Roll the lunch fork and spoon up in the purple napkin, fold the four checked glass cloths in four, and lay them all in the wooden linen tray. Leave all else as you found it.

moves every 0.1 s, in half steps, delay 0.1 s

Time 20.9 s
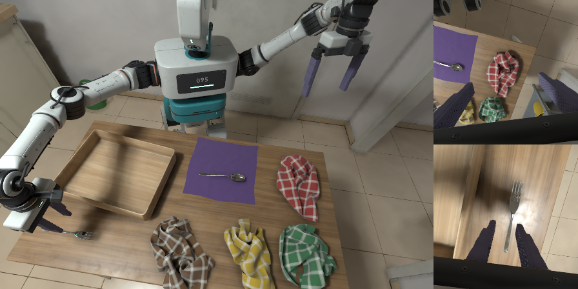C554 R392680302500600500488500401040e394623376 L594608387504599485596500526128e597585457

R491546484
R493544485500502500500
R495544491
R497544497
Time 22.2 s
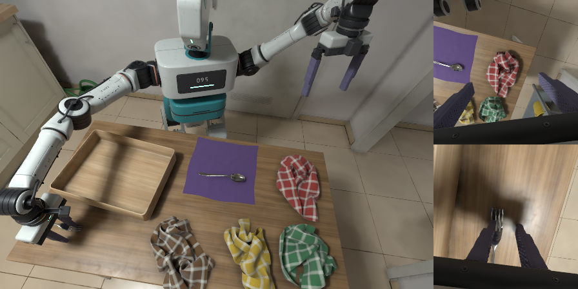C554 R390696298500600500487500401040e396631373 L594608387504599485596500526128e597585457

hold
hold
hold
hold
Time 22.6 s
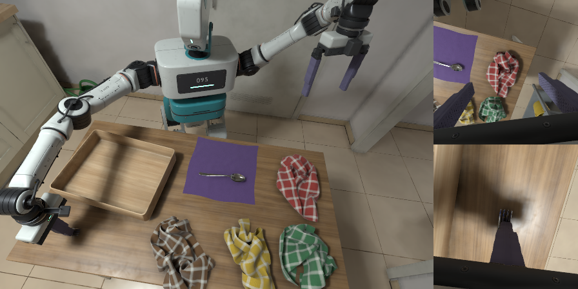C554 R390696298500600500487500401000e396631373 L594608387504599485596500526128e597585457

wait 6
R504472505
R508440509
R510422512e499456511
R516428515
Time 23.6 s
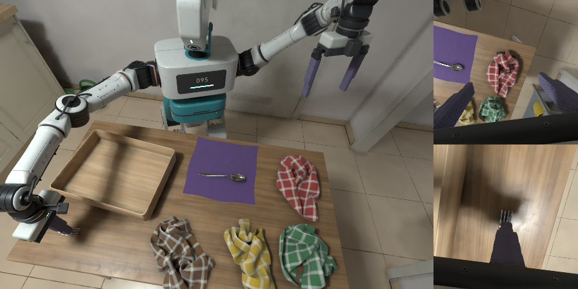C554 R391687300500600500487500401000e395625375 L594608387504599485596500526128e597585457

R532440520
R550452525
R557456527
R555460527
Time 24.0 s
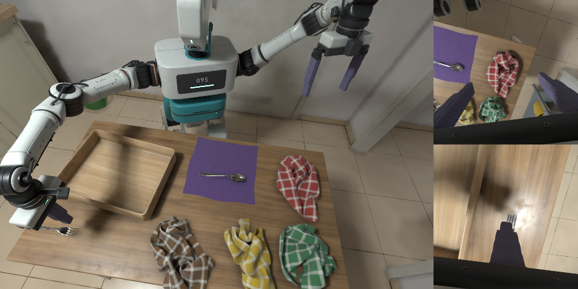C554 R400675304500600500487500401000e392618379 L594608387504599485596500526128e597585457

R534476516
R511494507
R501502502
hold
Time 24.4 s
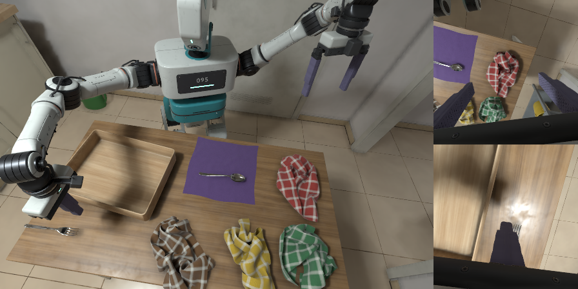C554 R406670307500600500487500401000e391616380 L594608387504599485596500526128e597585457

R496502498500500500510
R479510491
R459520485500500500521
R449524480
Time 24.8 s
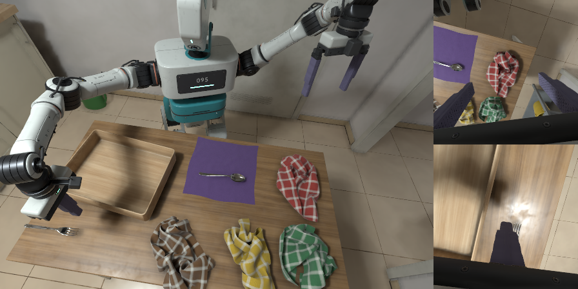C554 R402672306500600500487500401006e392617379 L594608387504599485596500526128e597585457

R449524480500500500515
R450524482
R450526482498500501508
R455530484
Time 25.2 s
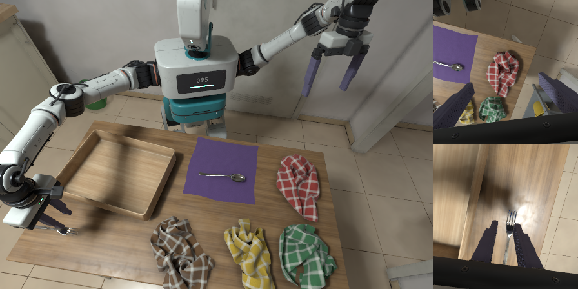C554 R391677302501600500487500401039e395622376 L594608387504599485596500526128e597585457

R461534486
R468540490
R476544494
R486528496
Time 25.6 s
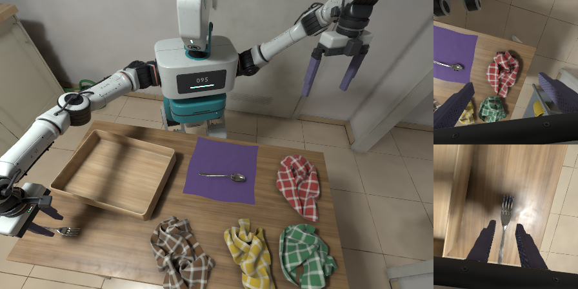C554 R383686300500600500487500401040e398628373 L594608387504599485596500526128e597585457

hold
hold
hold
hold
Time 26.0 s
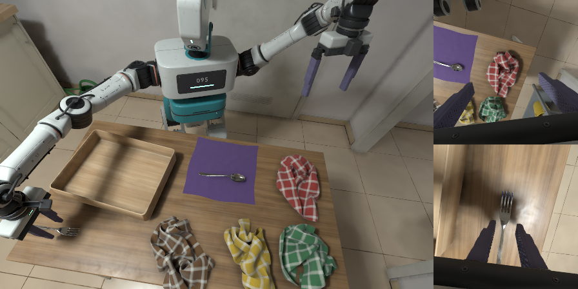C554 R382688299500600500487500401040e398628372 L594608387504599485596500526128e597585457

R487512503500498500495
R474524506500498500490
R468528509500498500500
R471526509
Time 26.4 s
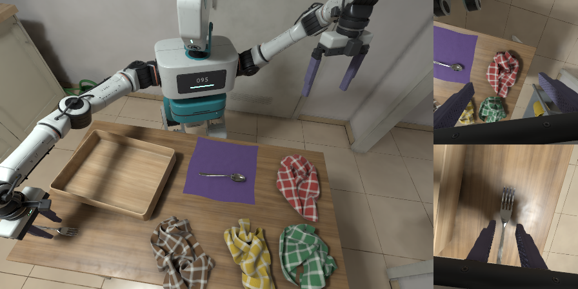C554 R378691300500600500488500401040e396630373 L594608387504599485596500526128e597585457

R483514504500498500500
R496504501
hold
hold
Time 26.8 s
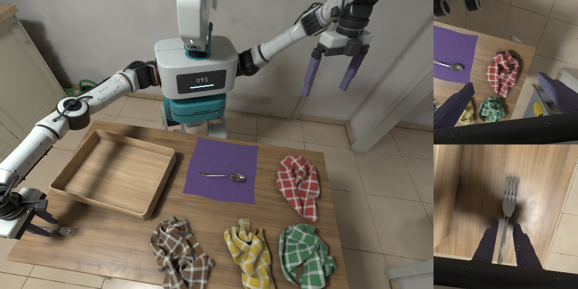C554 R376694301500600500489500401030e394631374 L594608387504599485596500526128e597585457

hold
hold
R500502500
R500504500
R500506500
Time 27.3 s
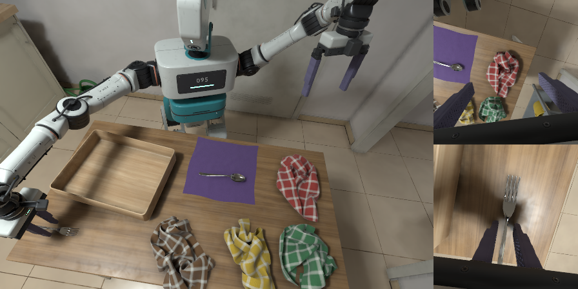C554 R375694301500600500489500401030e394631374 L594608387504599485596500526128e597585457

R500508500
R500508500
R500506500
R500506500
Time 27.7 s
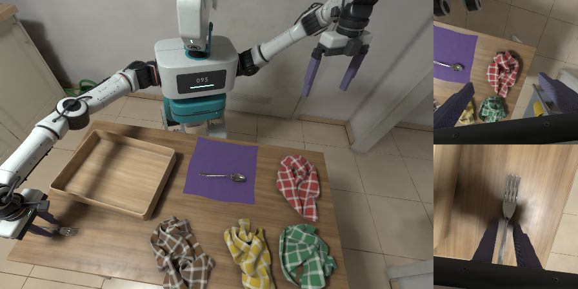C554 R375696301500600500489500401030e394632374 L594608387504599485596500526128e597585457

R500506500
R500506500
R500506500
R500506500
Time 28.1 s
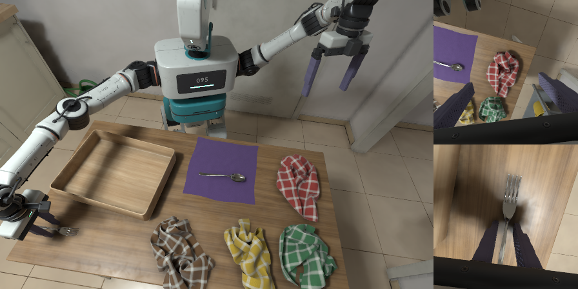C554 R375697301500600500489500401029e393632374 L594608387504599485596500526128e597585457

R500508500
R500500500
hold
hold
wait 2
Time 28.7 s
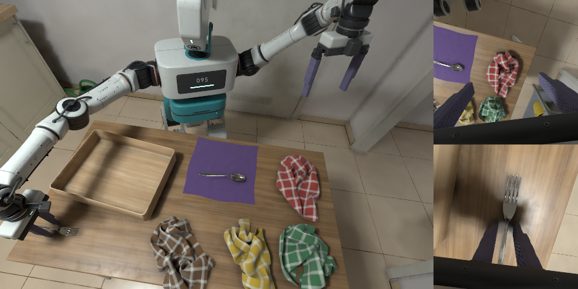C554 R375697301500600500489500401030e393632374 L594608387504599485596500526128e597585457

hold
R499500498500500500496
hold
R500500500
hold
R500500500500500500496
